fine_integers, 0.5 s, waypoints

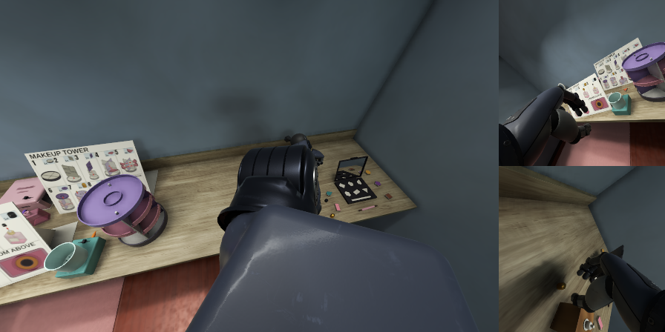R -83 -719 76, -23 22 -95, -68 -73 0, 36, tips 15 21 124, 24 72 125, 6 72 125, -10 40 66, -21 39 59. L 510 200 361, 37 -21 -90, -78 46 -43, 22, tips 15 -29 124, 24 -65 125, 6 -65 125, -10 -41 66, -21 -39 60. Base. Head -73 50. Camera 73 -74 759, 18 -62 -76, -96 -29 0
-8349,-71928,7636,-27802,10990,4463,3624,1479,2124,12446,2356,7248,12536,635,7246,12531,-973,4016,6616,-2135,3931,5944,51024,20022,36050,-14303,24864,-5547,2164,1499,-2852,12403,2376,-6505,12490,628,-6527,12544,-985,-4064,6645,-2109,-3879,5986,0,0,0,-12816,8664

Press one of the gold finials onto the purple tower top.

-8272,-71932,6650,-27859,10989,4437,3640,1476,2102,12478,2354,7283,12532,633,7265,12559,-974,4016,6624,-2110,3935,5951,51048,19987,36092,-14244,24888,-5531,2165,1497,-2832,12401,2374,-6511,12489,626,-6519,12545,-988,-4070,6645,-2128,-3924,5949,-2,-2,-7,-12813,8663
